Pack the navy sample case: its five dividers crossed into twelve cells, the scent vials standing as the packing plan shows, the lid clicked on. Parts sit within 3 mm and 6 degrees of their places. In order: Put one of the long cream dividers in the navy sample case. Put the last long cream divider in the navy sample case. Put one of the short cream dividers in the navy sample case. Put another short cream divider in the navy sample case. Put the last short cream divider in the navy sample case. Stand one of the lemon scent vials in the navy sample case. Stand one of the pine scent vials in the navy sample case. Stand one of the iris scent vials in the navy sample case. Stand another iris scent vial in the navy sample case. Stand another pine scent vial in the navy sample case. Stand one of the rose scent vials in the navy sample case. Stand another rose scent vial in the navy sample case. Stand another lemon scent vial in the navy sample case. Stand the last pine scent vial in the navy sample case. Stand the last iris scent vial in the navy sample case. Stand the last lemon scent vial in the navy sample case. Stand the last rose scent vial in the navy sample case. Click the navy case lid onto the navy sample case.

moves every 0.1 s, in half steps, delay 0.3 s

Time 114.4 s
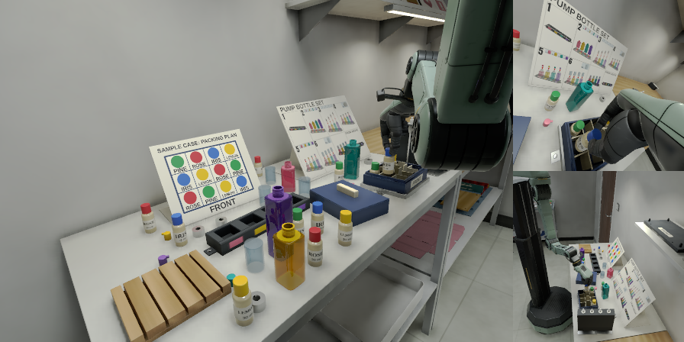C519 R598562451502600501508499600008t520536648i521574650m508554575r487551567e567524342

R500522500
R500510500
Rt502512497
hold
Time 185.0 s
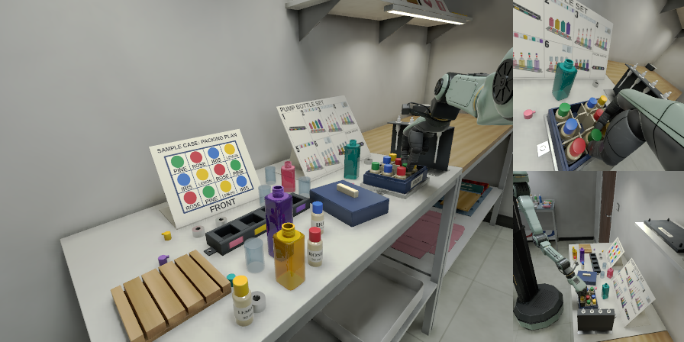C519 R613573450486599501521502598015t519532648i521578649m508553576r487551568e592507338

R500478500i499502500m500499509r500499507
R497460497m500501505r500499506
R483456487500502500500m499502504r500499505
R463460473499504498500m499500503r500499504
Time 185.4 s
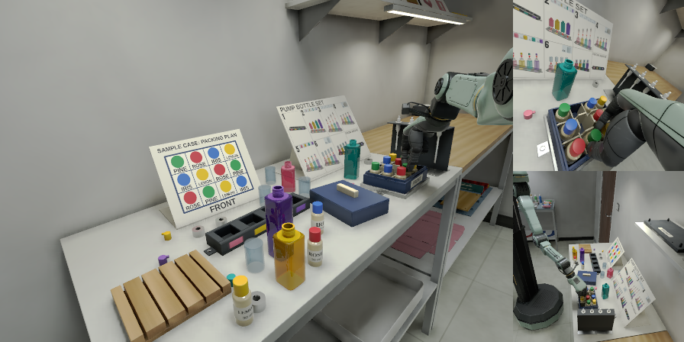C519 R613571450486599501521502598015t520532648i520580650m508551584r487550574e591508338

R437470455501508496500m500500503
R418480443501512496500m500500502r500500501
R410490435501512496500
R408494435501512496500
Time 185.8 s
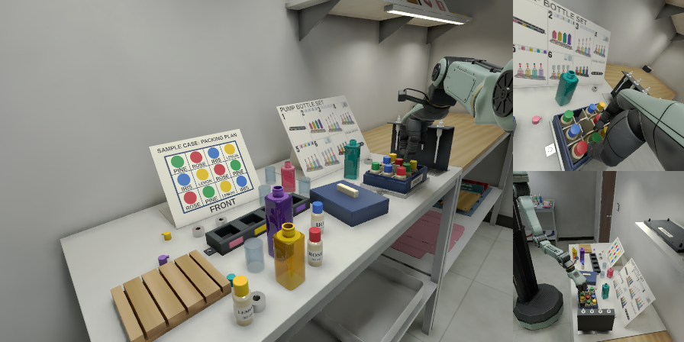C519 R605562445488599502525501597015t520532648i520581650m508552588r487548580e586513330

R408498435501512496500
R408500435501512496500
R408500435501512496500
R408498435501512496500
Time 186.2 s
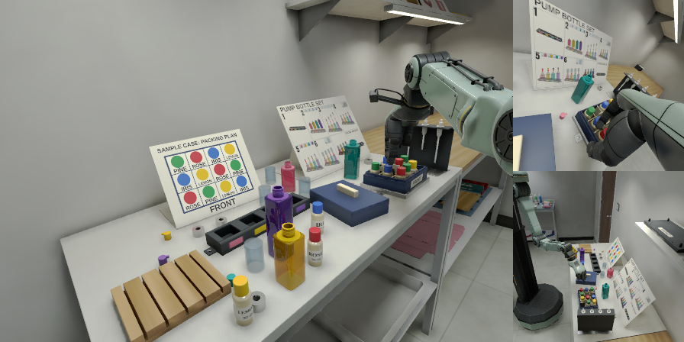C519 R583560429493600505535497593016t520532648i520581650m508552589r487548580e576521314

R406500434499512496500
R407500436499512496500
R408500435499514496500
R408500435501514496500
